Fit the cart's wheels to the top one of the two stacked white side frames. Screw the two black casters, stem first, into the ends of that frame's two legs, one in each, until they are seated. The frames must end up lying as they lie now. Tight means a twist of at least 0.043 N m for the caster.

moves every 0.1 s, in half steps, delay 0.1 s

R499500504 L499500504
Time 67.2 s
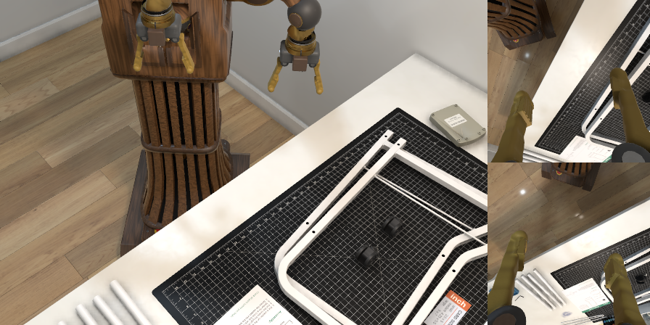C550 R465698484500600500600500495100e393644507 L541724497500600501600500495100e501616538

L506500500501494503500
L515506492502486507496
L529514482503470511500
L543522472505456516496
L554526463508444521500
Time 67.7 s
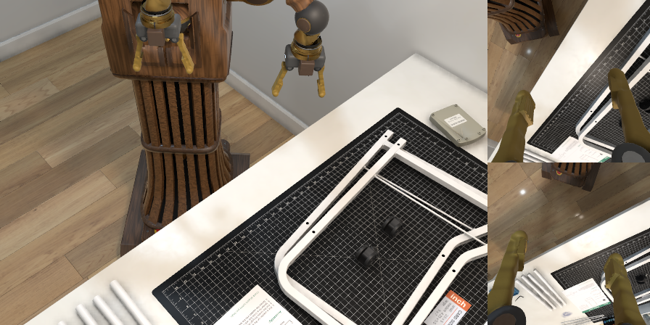C550 R465698484500600500600500495100e393645507 L544726494495600503600505506093e504617534

L563530455508436526497
L567532455510432528500
L565532456510432528497e592570412
L565532456508432526500
L563532453508432526496
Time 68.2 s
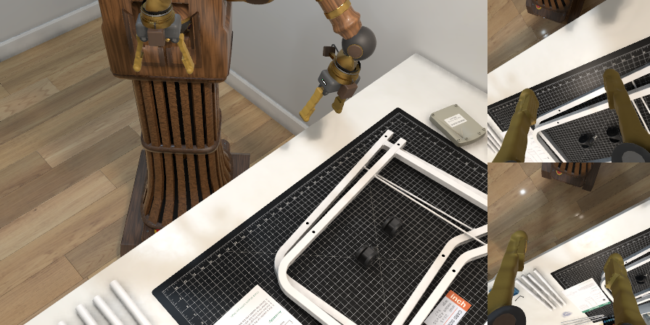C550 R466698484500600500600500495100e393644507 L557733484472596502581522554086e525626518

L566532452508432526500
L565532454508434526497
L564532451508432526500
L566530452508432528496e579588465
L569532451508430528500e575592470
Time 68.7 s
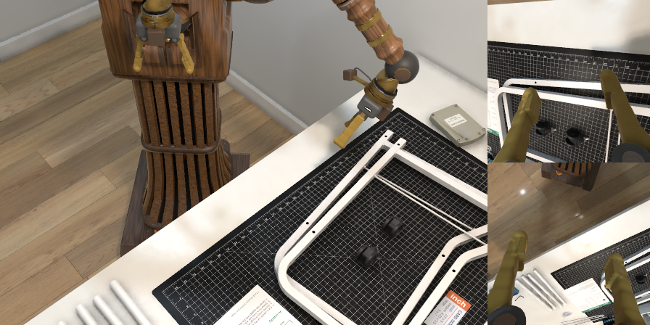C550 R465698484500600500600500495100e393645507 L572740473455589490537529588076e544639509

L569532449508428528497
L567532448508430528500
L565530449508432528497
L564530451508432526500
L567530450508430526497
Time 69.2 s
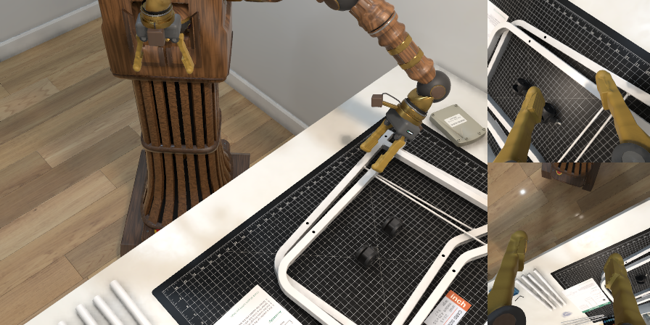C550 R465698484500600500600500495100e393644507 L587748461447579470481523595069e561656507

L567528450508430526500
L565528449507432525496
L562530453507434525500e527588496
L557534453507438523500
L541540459505448518500
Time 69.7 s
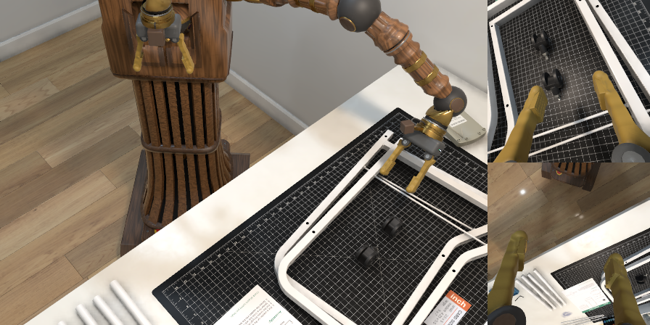C550 R465698484500600500600500495100e393644507 L602755449453572449433507574062e572671509

L522544465502464513500
L504542476500480506500
L492536485
L490524492
hold
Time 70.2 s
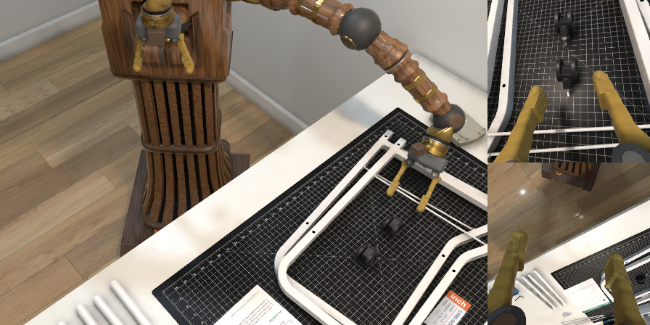C550 R465698484500600500600500495100e393645507 L606765442458570442419499558062e575683509

hold
hold
hold
hold
hold
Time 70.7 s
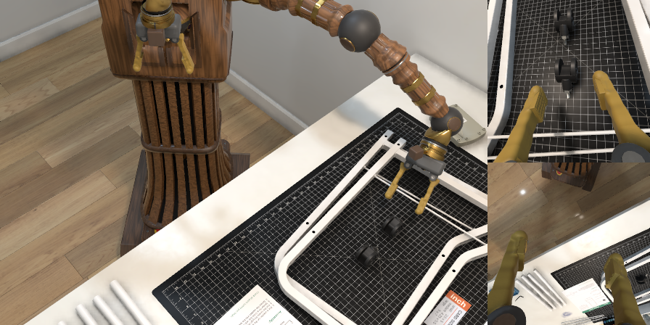C550 R465698484500600500600500495100e393645507 L606766442458570442419500558062e575684509

L496494505
hold
hold
hold
L494504498
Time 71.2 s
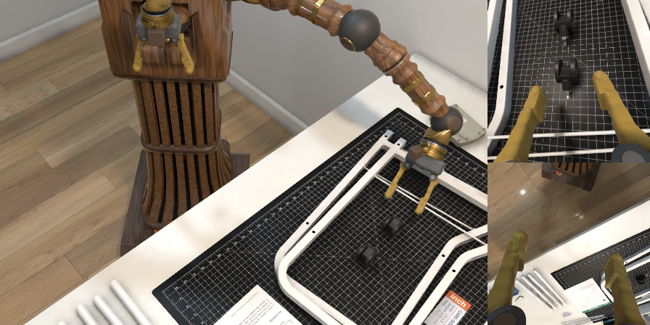C550 R465698484500600500600500495100e393645507 L606766442458570442419500558062e575684509

L490514492
L484526484
L481532481
L478536476500502500500
L478536476
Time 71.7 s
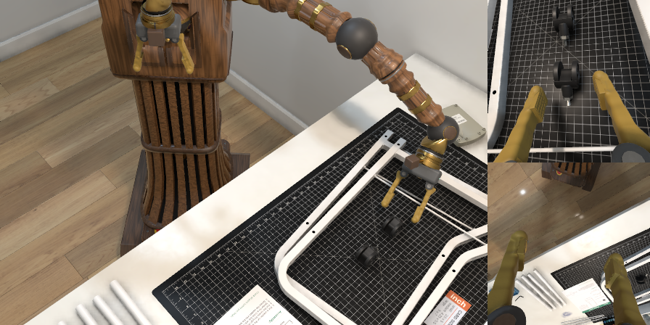C550 R465698484500600500600500495100e393645507 L604771438458570442419500558062e574689508

L481530481
L482520490
L486510498
L489502503
L492498504
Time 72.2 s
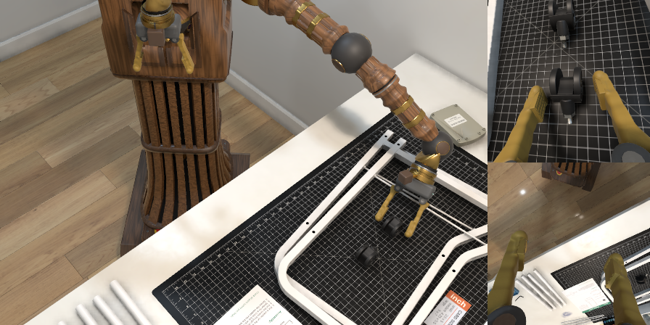C550 R465698484500600500600500495100e393645507 L601777433457570442419500559062e572699507

hold
hold
L494494511500500500460
L494494511500500500460
L494494511500500500460
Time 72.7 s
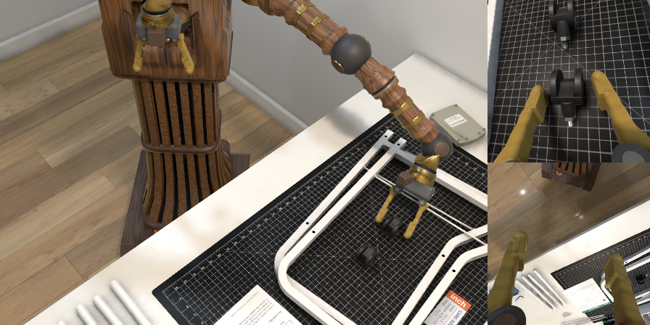C550 R465698484500600500600500495100e393645507 L600777433457570442419499559052e572700507

L495494509498500499460
L495494509498500499490
L495492509500500500490
L495492509500500500490
hold
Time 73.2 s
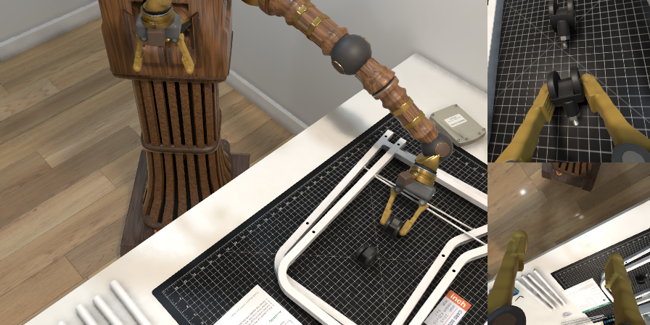C550 R465698484500600500600500495100e393645507 L601778433457569442419499559032e573700508

L492494510
hold
hold
hold
hold
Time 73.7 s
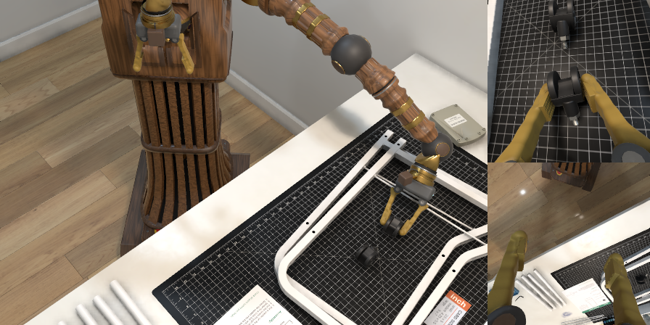C550 R465698484500600500600500495100e393645507 L601778433457569442419499559032e573700508

hold
hold
hold
hold
hold
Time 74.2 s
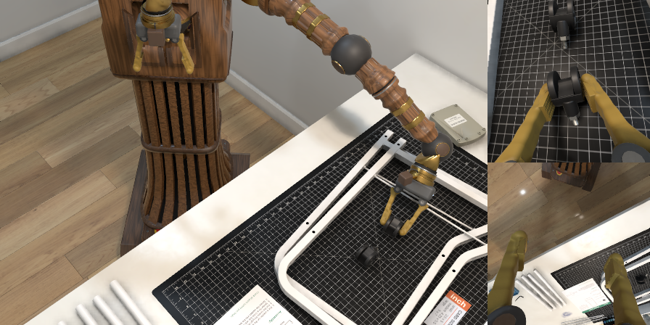C550 R465698484500600500600500495100e393645507 L601778433457569442420499559032e573700508

R505504504501506498500 L492480510
R511512504502512494496 L492462512
R520524504506524489500 L490438511
R528532505507534483500e502528482 L486420512501500498500e480438479
R532538504508540482500e499536479 L474416517501508498500
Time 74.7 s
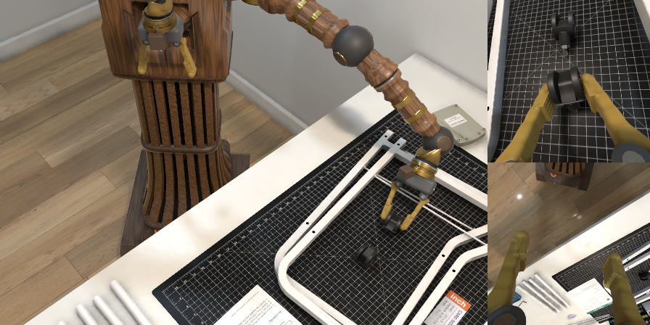C550 R469702484505600503598495482096e393646506 L600769434457569442419500559032e572689506

R535540503509540480495 L462422521501518498500
R535542503509542480500 L443446532500534500500
R537542502509544480497 L429470538500546500500
R537542502509544478500 L414488546500558500500
R537542502509544478500 L406494550500564500500
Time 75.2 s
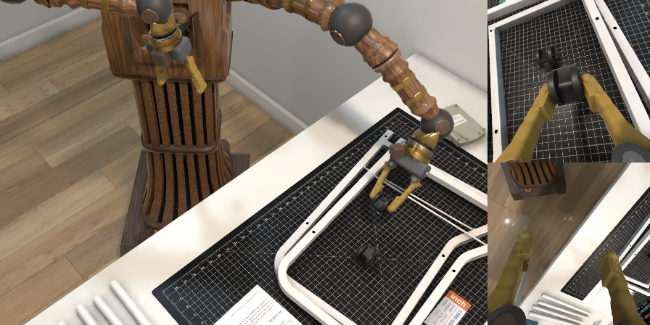C550 R477711484522598505585484451088e392651503 L587759439445569454437501577032e567676504

R537542502509544478500 L406498551502566501500
R539542502509544478495 L406498551502564501500
R539542502509544478500 L407500552502566501500e453530464
R537542502509544478497 L405498553500566500500
R535540501509542480500 L407500552502566501500
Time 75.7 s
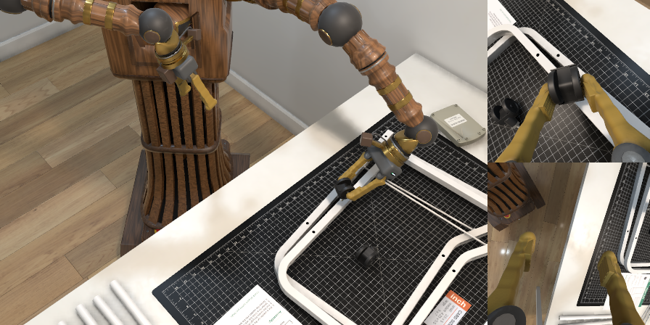C550 R484721484537593503563477426081e392655501 L569759449431570482476501597032e561674500

R535538503509542480497 L410500551502564501500
R535540503509542480500 L410500551502566501500
R535542501509544480500 L409500553500566500500
R535542501509544480500e530510493 L409498553499566502500
R537540502509544480495 L414500550499562502500e421520470
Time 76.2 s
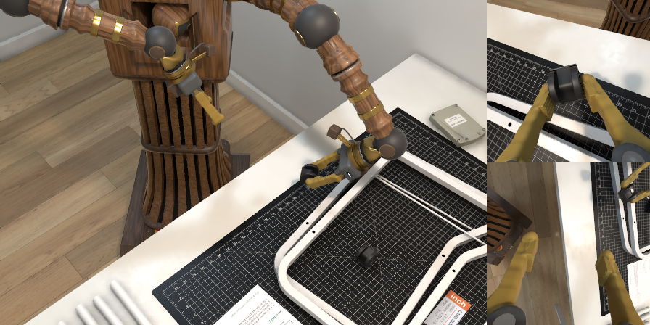C550 R493731483552585494528476407077e396655500 L547759460432570521530501595032e545670493

R539542504509544480500 L422514546502554501500
R536544505509544480497e556496503 L430530540502544501500
R532546506511544480500e547522492 L443548532500528500500
R534544507509544480497e520566471 L458562524500514500500
R535544503509546480500 L471568518
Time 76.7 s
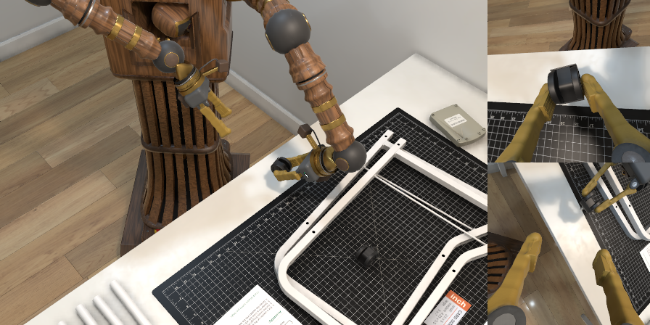C550 R500740483559579482496481402067e406651503 L534765468440570540557501582032e532671490

R534544498509546478500 L477564513
R535540497509544480500 L484548510
R534540498507542479495 L493542508
R535542497508542482500 L497538503
R533542496508540482500 L501530503
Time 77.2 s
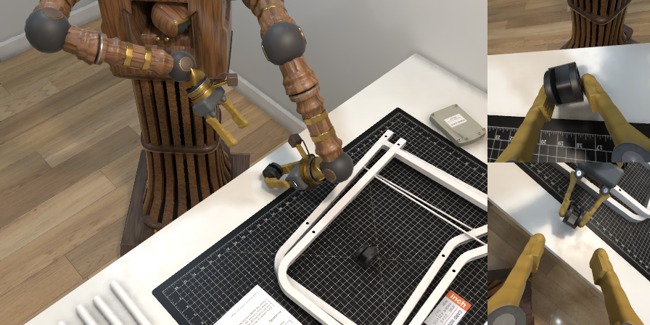C550 R508749482562571467461491408061e406675494 L529774469440568542557500582034e531678488

R528532498507534483500 L501522503
R521524500504524487500
R513514500502514492500
hold
hold
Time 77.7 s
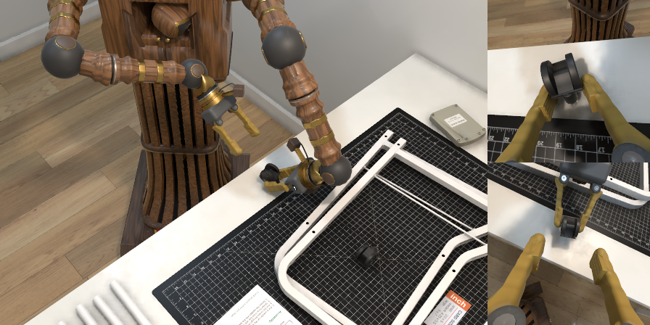C550 R513755481561566457442500418061e410692493 L529777469441569541557501582033e531680488

hold
hold
hold
hold
R498500506
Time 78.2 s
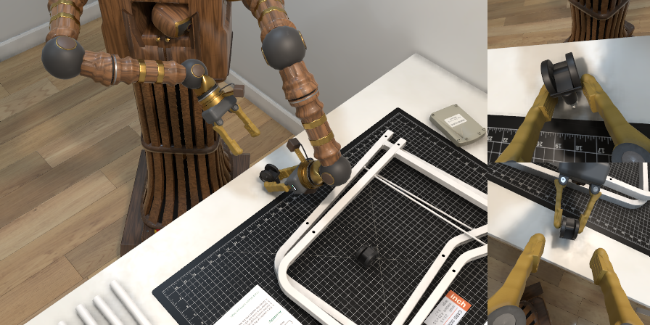C550 R513755481561566457442501418061e411692493 L529777469441570541557501582032e531680488

hold
R500500506
hold
R501500504 L501500504
hold
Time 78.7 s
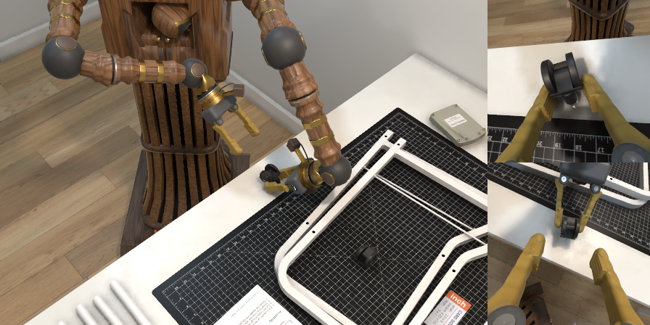C550 R513755482561566457442501418061e411692493 L529777469441570541557500582032e531680488

hold
L501500504500500500527
hold
L499498504
hold
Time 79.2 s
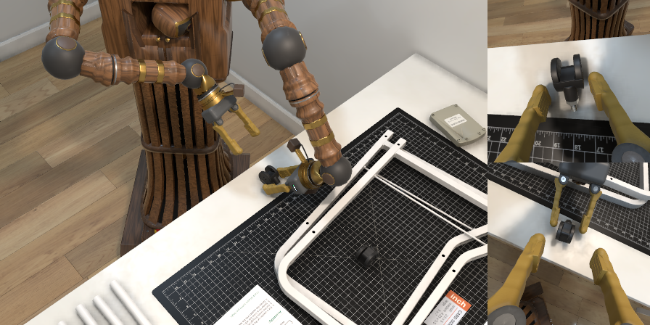C550 R513755482561566457442501418061e411692493 L530778469441570541557500582059e531680488

hold
hold
L501494503
L504486499
L512470495
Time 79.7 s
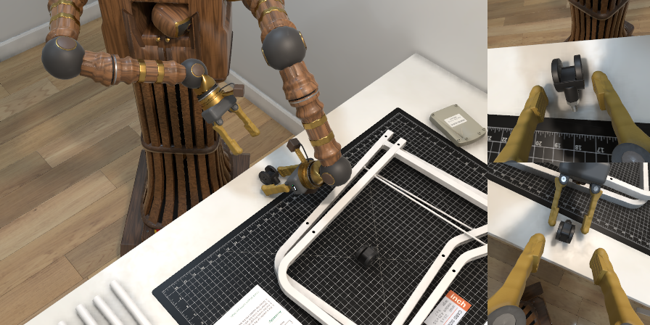C550 R513755482561566457442501418061e411692493 L530777469441570541557500582059e531680488

L522450490
L531438483500496500500
L540440475500486500500
R501502503 L548450467500472500500
R507508498 L560464456499452502500
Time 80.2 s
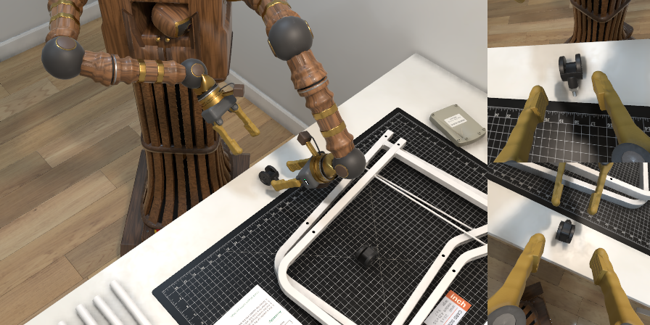C550 R513755482561566457442501418061e411692493 L536767465439570538553500585059e534675489

R515516492 L571476449499438502500
R526528485 L575486444499430502500e568542516
R534536479 L575488444500428500500
R537542476 L574490446500430500500
R538540474497500501500 L577488445498428499500
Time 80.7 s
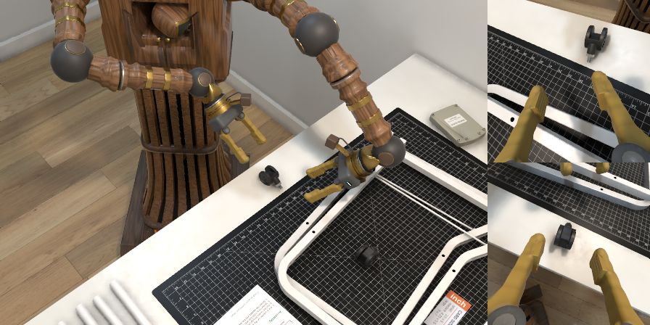C550 R518761478561566457442501418061e414696494 L552762452428569506508500600059e548675493

R537540476 L580488442498426499500
R532536479 L582488440498424499500
R524528485 L582488442500426500500
R515518492 L582486442500426500503e517520507
R507508498 L582486442501424498500e508518501
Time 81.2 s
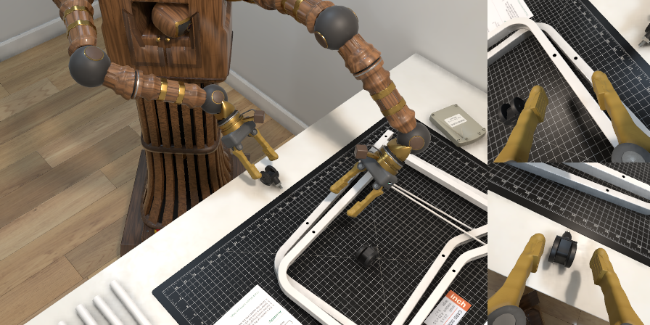C550 R525769472561566456442499418061e423701497 L570760438436569467453500588059e559675499

L579490444499426497500e503520497
L574496448499432497500
L558508456499444497500
L535524463499462497500
L513536473499478497500
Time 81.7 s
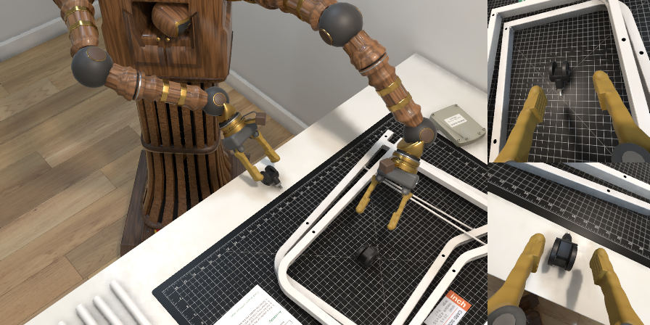C550 R526769472561566456442499418061e424702497 L586760426460570440416500555062e562674500

L499534483
L494524492500496500500
hold
hold
hold
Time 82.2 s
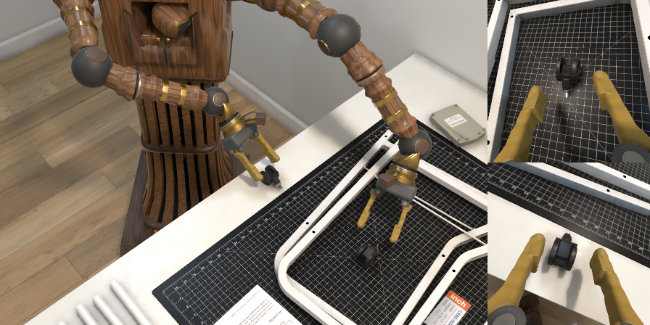C550 R526769472561566456442499418061e424702497 L587766422464570438413499549062e561680499

R504506501500502500500 L496504501
R509512499500504500500 L491512495
R516522495502506501500 L486524485
R520526492502508501500 L482532477498502499500
R517522493 L481536475
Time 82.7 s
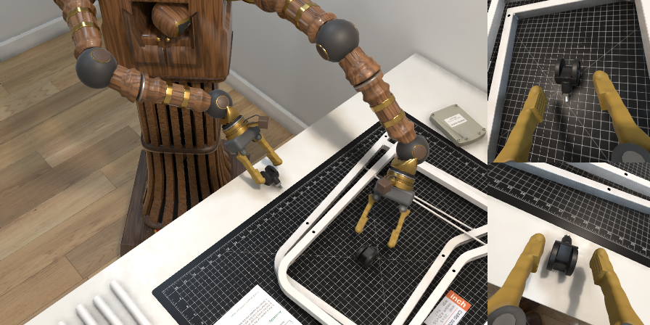C550 R528772471560566455440500420061e426704498 L585769419464570438413500549062e561683499

R509512497500504500500 L481534479
L487520489
L490506499
hold
hold
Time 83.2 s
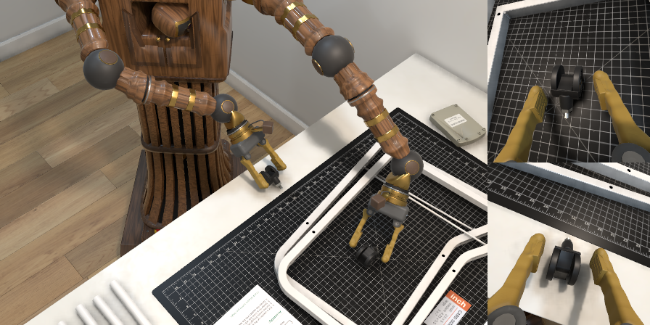C550 R530774469559567454438500421061e429706500 L583775415464569438414500550062e560693498

L499496510501500498500
hold
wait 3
R496500505
hold
hold
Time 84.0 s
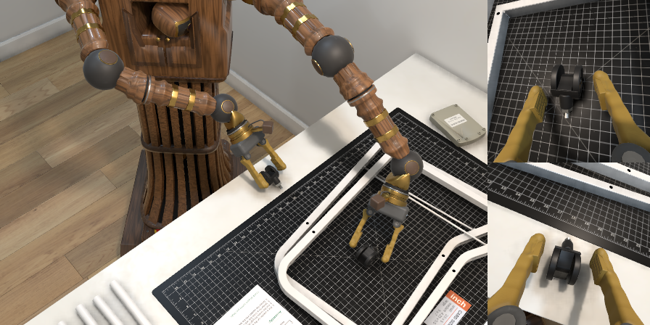C550 R530774470559566454438500421061e429706500 L583776415464570438414500550062e560693498

hold
R501502503500498500460
R504504501500496500460e501522504
R504506501500498500460e493542508
R501502503500498500466e484560512
Re482568515
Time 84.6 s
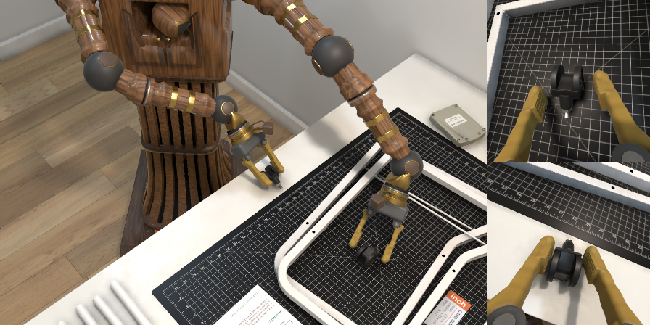C550 R531775469560566455439500420033e428709501 L583776415464570438414500550062e560693498

Re483570520
R499502504498500499511e488570525 L498494508498500499460
R504508501498498499500e499550523 L496496507498500499460
R509514499500494500527e510526516 L494498504500498500485
R512514495500492500500 L494502504500498500500
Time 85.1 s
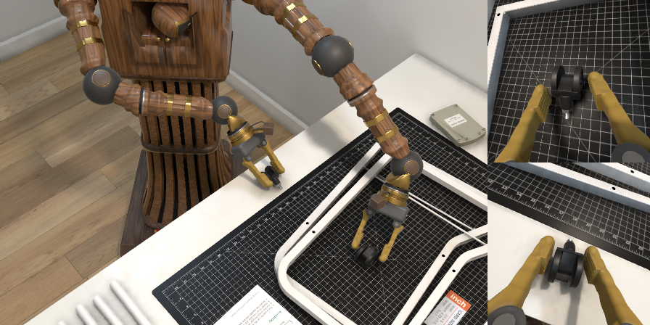C550 R531775469560566455440500420043e425724505 L583775414464569438414501551042e560693498

R511512497 L493504502500500500528
R506506500498496499500 L493502502
L492500504
R499500504
hold
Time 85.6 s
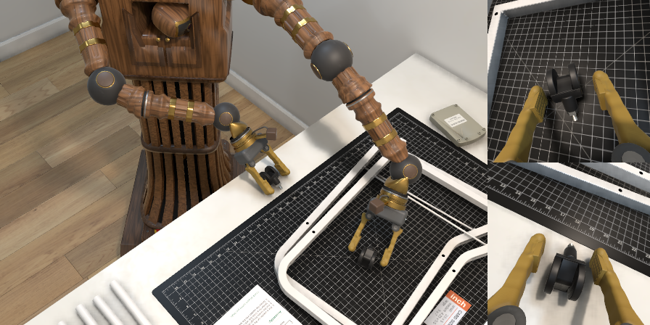C550 R533778468562566457443500418060e427725506 L582777413464570438414500550062e559697498

hold
R498500506500500500460 L497494510500498500460
R498500506500500500460 L497494510500498500460
R498500506499500502460 L497494510500498500460
R498498506499500502460 L496494511498500499461
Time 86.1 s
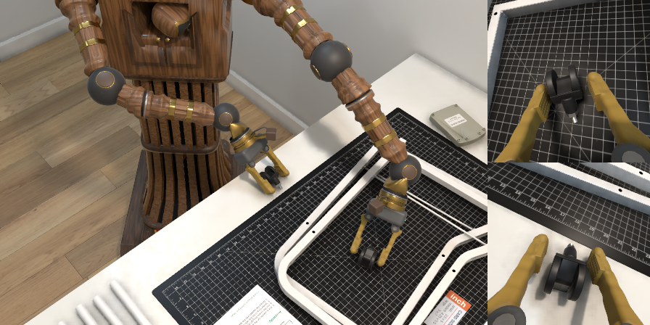C550 R533778468562566457443500418045e426725506 L582777413464569438413500550039e559697498

R498498506500500500490
R499498504500500500490
R499500504500500500490
hold
hold
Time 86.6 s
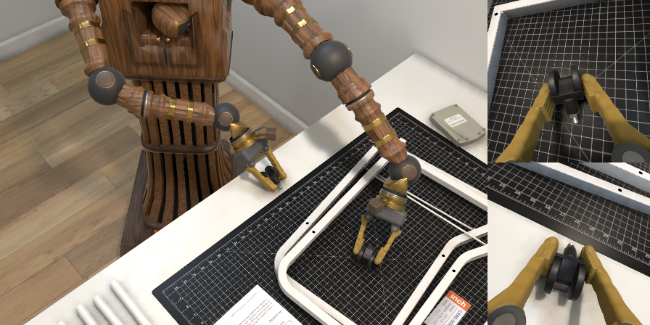C550 R533778468562566457443500418028e427725506 L582777413464569437413500550032e559697498

hold
R498498506
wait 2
R494488506 L494480511
R487476508 L494464511
R475452511 L492436512
R465432516 L487420515
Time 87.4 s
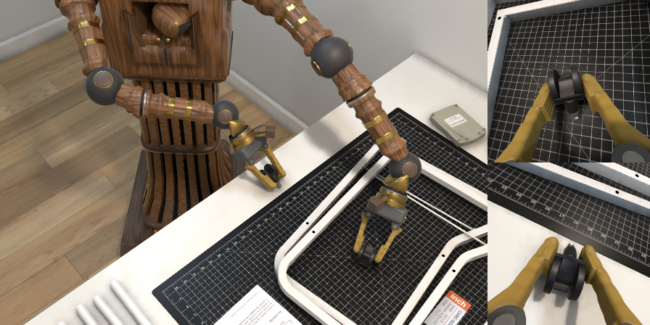C550 R532775468562566457443500418028e425724505 L581774413464569437413500550032e559694497

R453418516498504499500 L477414520500508500500e476450488
R442416517497508497500 L464422526500518500500
R426414516494512494500 L446448537500536500500
R413410514492516491500 L426470546500550500500
R410412513490518491500 L418488553502560501500
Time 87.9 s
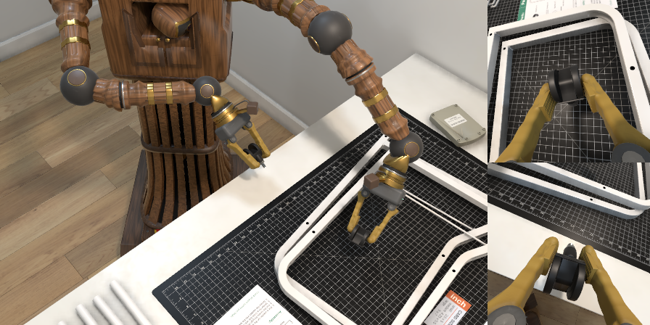C550 R519758471561563452439499421028e413718499 L574759417456569442421501561032e556676497

R410414511489520490500 L413494556502562501500
R412416512488520492500e425492497 L412498558502564501500
R412416512488520492500e425490499 L411500561500566500500
R408414510489520490500 L409500561500570500500
R406412512489520490500 L409500561500568500500
